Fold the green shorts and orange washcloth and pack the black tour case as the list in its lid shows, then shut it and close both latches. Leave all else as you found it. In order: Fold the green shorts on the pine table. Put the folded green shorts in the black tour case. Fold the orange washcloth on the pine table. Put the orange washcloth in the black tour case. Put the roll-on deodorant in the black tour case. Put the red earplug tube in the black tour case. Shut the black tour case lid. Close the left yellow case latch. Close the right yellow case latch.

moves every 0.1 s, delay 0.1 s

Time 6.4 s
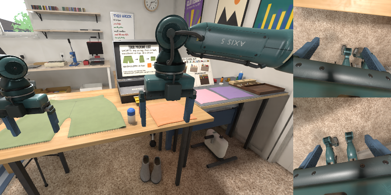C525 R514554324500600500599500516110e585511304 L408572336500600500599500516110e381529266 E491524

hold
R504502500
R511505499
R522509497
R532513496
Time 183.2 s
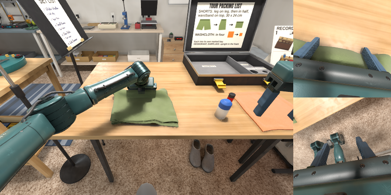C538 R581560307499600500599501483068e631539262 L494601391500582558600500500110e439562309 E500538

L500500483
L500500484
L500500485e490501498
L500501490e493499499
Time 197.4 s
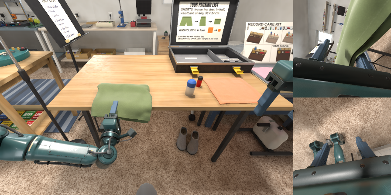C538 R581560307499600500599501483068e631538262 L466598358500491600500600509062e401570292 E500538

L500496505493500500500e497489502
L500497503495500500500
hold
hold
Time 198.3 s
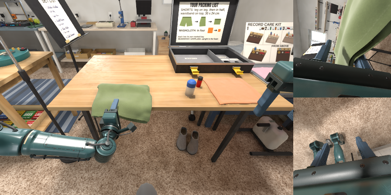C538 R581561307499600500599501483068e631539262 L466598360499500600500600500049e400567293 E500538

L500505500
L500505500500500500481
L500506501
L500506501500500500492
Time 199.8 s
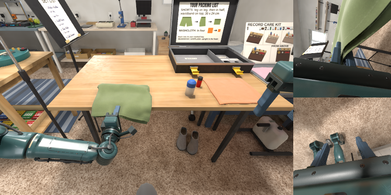C538 R581561307499600500599501483068e631539262 L467602361499499600500600501008e401569293 E500538

L500487502488500500500
L500480503485500500500e491474503
L500478503484501500500
L500477504484501500500
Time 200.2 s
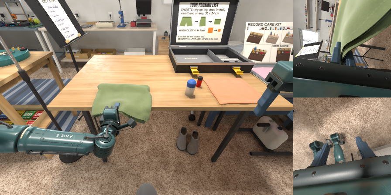C538 R581560307499600500599501483068e631539262 L467597361499515599500599485008e398563293 E500538

L500478504484500500500
L500478505484500501500
L501479505484500501500
L500478507483500500500
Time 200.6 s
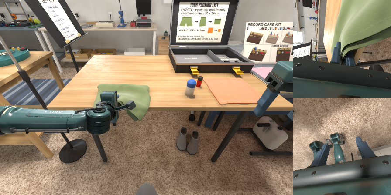C538 R581560307499600500599501483068e631539262 L466588363500538592500592462008e395552294 E500538

L500478509483500500500
L500478510483500500500
L501477510483500500500e507475505
L500476510483500500500e509475505
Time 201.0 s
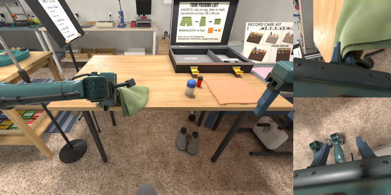C538 R581560307500600500599500483068e631539262 L466578367500559580500580441008e397541296 E500538

L500476510484500500500
L500476509484500500500
L500475508484500500500
L500474507484500500500
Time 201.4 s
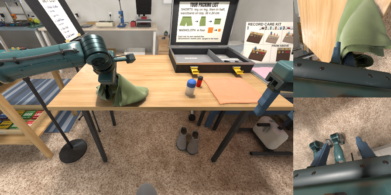C538 R581560307500600500599500483068e631538262 L466568371500577564500564423008e402532298 E500538

L500472507484500501500
L500470508485500501500
L501468508485499500500
L500468507486499500500
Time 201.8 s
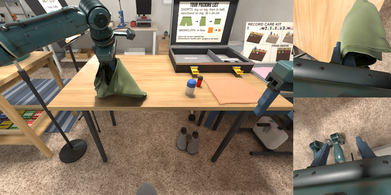C538 R581560307500600500599500483068e631538262 L466556375500590544500544410008e412525302 E500538

L500467506486500500500
L500469505486500501500
L500474502487500501500
L499478501489499501500
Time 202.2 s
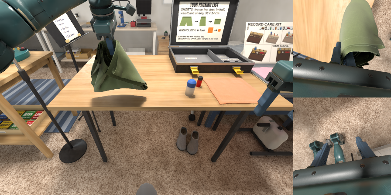C538 R581560307500600500599500483068e631538262 L467542377500597524500524403008e429517305 E500538

L498480497491499500500
L500479489493500500500
L499479481494500501500
L499479473494499501500
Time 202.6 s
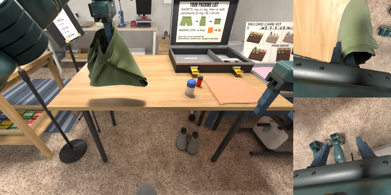C538 R581560307500600500599500483068e631538262 L467533375501599510500510401008e447511304 E500538

L499482470495499500500e471489495
L499487474496500500500e473488493
L498493481496500500500e484490494
L500497491e495495496
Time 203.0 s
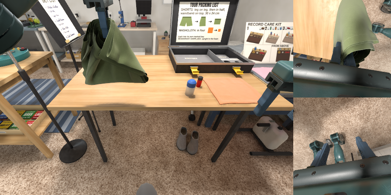C538 R581560307499600500599501483068e631539262 L467526364500600505500505400008e438506302 E500538

hold
hold
hold
hold
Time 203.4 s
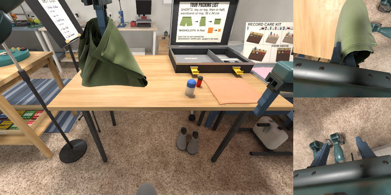C538 R581560307499600500599501483068e631539262 L467525362500600503500503400008e437505301 E500538

hold
hold
hold
hold
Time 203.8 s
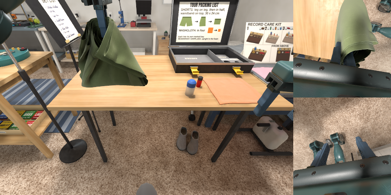C538 R581560307499600500599501483068e631539262 L467525362500600503500503400008e437505301 E500538

hold
hold
hold
hold
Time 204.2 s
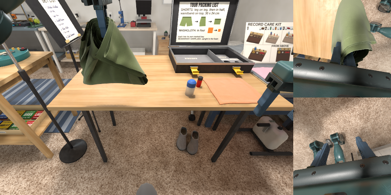C538 R581560307499600500599501483068e631539262 L467525362500600503500503400008e437505301 E500538

hold
hold
hold
hold
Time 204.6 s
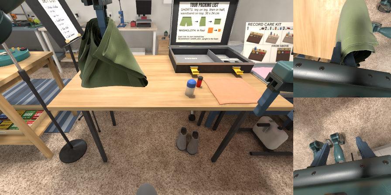C538 R581560307499600500599501483068e631539262 L467525362500600503500503400008e437505301 E500538

hold
hold
hold
hold
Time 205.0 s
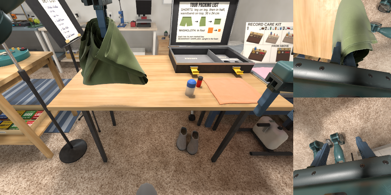C538 R581560307499600500599501483068e631539262 L467525362500600503500503400008e437505301 E500538

hold
hold
hold
hold
